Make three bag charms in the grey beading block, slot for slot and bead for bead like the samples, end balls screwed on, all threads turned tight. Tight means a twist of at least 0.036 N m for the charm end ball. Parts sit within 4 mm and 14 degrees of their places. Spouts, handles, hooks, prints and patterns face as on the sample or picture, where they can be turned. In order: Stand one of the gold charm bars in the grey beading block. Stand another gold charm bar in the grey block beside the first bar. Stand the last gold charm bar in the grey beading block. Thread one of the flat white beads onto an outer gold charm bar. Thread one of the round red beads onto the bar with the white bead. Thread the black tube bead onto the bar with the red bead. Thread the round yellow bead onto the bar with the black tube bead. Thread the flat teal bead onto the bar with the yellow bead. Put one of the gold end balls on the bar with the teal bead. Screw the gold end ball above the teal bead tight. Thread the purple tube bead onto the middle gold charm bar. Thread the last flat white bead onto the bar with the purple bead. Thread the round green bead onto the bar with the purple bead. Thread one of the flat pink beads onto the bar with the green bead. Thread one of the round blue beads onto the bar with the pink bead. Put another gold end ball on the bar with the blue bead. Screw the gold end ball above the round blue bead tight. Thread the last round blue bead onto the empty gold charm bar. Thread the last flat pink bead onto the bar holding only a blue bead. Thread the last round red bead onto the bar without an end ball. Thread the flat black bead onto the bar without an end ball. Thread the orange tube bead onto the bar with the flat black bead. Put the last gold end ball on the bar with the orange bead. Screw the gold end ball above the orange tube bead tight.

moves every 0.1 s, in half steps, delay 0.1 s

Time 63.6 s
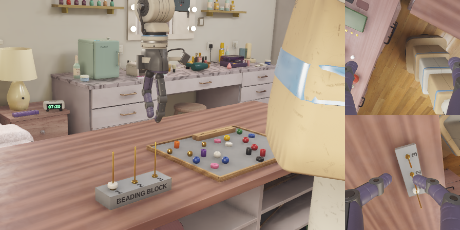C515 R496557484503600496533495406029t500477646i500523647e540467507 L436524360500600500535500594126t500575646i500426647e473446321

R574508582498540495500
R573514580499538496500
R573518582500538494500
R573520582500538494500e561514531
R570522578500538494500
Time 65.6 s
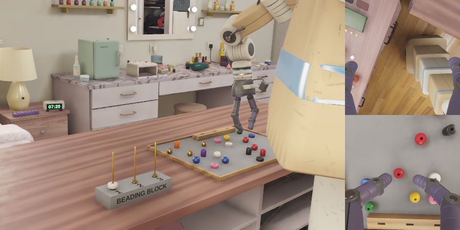C515 R562586561511598486425499434029t500477646i500523647e572491524 L436524360500600500535500594126t500575646i500426647e473446321

R506508502
hold
hold
hold
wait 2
R501494492
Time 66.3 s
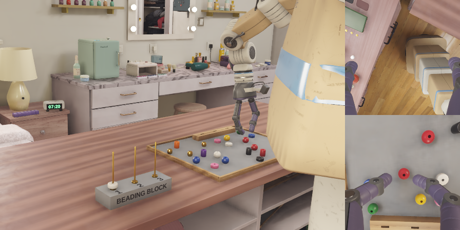C515 R562588562511598487425500434029t500477646i500522647e571493523 L436524360500600500535500594126t500575646i500426647e473446321

R500494489
hold
hold
hold
R501500496
R502506494
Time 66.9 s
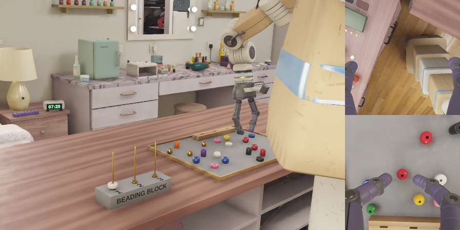C515 R562588562511598487425500434029t500477646i500523647e571493524 L436524360500600500535500594126t500575646i500426647e473446321

R502516494
R502520494
R501520496
R501516496
R501510496
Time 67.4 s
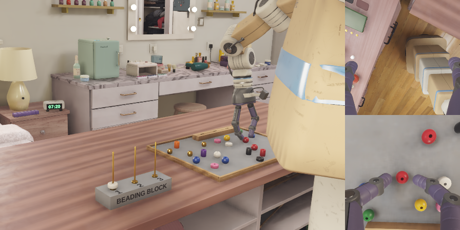C515 R562593562512598487425500434029t500477646i500523647e569498522 L436524360500600500535500594126t500575646i500426647e473446321

R502504494
hold
hold
hold
Rt500505500i500494500
hold
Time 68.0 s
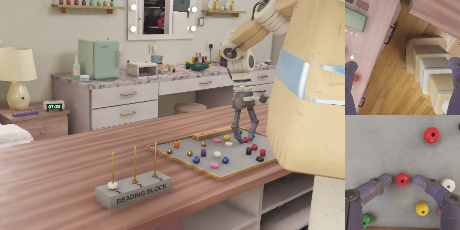C515 R562595561511598487425500434029t500477646i500522647e568498522 L436524360500600500535500594126t500575646i500426647e473446321

Rt500505500
Rt500502499i500497499
Rt500506498i500492497
Rt500502499i500497499
Rt500505499i500493498
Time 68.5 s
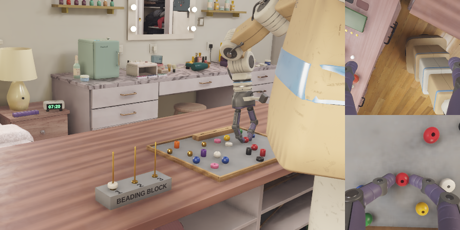C515 R562595561511598487425500434015t500483645i500515646e568498522 L436524360500600500535500594126t500575646i500426647e473446321

Ri500493498
R502492494
R502484494i500493498
R494472487t500505498
R484458473500498500500
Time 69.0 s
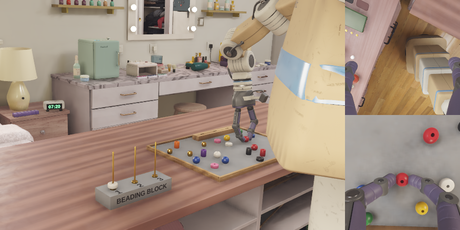C515 R562593561511598487425500434015t500484646i500515646e570496523 L436524360500600500535500594126t500575646i500426647e473446321

R471450456499488502500
R459448438501474504500
R448454426500458506500
R440460419499444508500
R437464416499438508500
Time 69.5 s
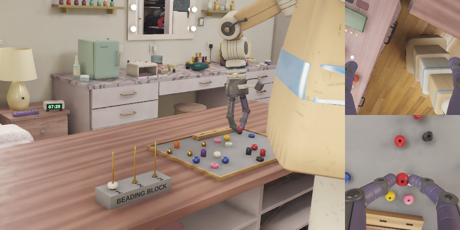C515 R552583550510599490438498421014t500484645i500515646e580485526 L436524360500600500535500594126t500575646i500426647e473446321

R436466413501436509500
R436470413501434509500
R436472413500436506500
R434474412500436506500e446482491
R434476412502436505500
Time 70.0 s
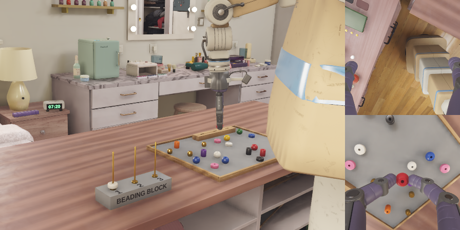C515 R533574526507600497499497400014t500484645i500515646e574480525 L436524360500600500535500594126t500575646i500426647e473446321

R436476413503436503500
R434476412503434503500
R434478412503434503500
R436480413504436501500e412476460
R435480415504438501500e410462448
